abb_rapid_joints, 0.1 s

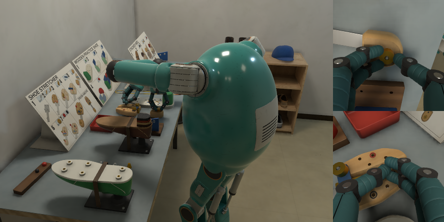R joints 64 13 -32 40 91 -69 12, 572 59 52, -2 80 -60, 100 3 0, 0, tips 0 -5 144, 12 3 146, -12 3 145. L joints 87 30 -84 98 -98 78 -59, 386 -8 57, 0 0 -100, -83 -55 0, 12, tips 0 15 145, 12 -15 146, -12 -14 146. Torso joints 488. Base. Camera -641 1038 834, 60 -64 -48, -73 -68 0
T_ROB_R: MoveAbsJ [63.9,13.1,-31.9,40.4,91.4,-69.1,12.3], vmax, fine, tool0;
T_ROB_R: g_MoveTo 0.0;
T_ROB_R: Set_thumb [0.0,-5.3,144.4];
T_ROB_R: Set_index [11.5,2.9,146.2];
T_ROB_R: Set_middle [-11.5,2.9,145.2];
T_ROB_L: MoveAbsJ [86.7,29.6,-84.4,98.4,-98.1,77.6,-59.4], vmax, fine, tool0;
T_ROB_L: g_MoveTo 12.4;
T_ROB_L: Set_thumb [0.0,15.3,144.8];
T_ROB_L: Set_index [11.5,-14.9,146.1];
T_ROB_L: Set_middle [-11.5,-13.6,146.1];
Set_torso [487.6];
Set_base [0.0,0.0,0.0];

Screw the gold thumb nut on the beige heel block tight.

T_ROB_R: MoveAbsJ [63.9,13.1,-31.9,40.1,91.3,-69.1,12.2], vmax, fine, tool0;
T_ROB_R: Set_thumb [0.0,-3.6,144.1];
T_ROB_R: Set_index [11.5,2.2,145.9];
T_ROB_R: Set_middle [-11.5,2.8,146.4];
T_ROB_L: MoveAbsJ [87.0,29.7,-84.6,98.4,-97.9,77.5,-65.2], vmax, fine, tool0;
T_ROB_L: g_MoveTo 0.0;
T_ROB_L: Set_thumb [0.0,7.7,142.0];
T_ROB_L: Set_index [11.5,-8.3,144.0];
T_ROB_L: Set_middle [-11.5,-8.5,144.3];
Set_base [0.1,0.2,0.0];
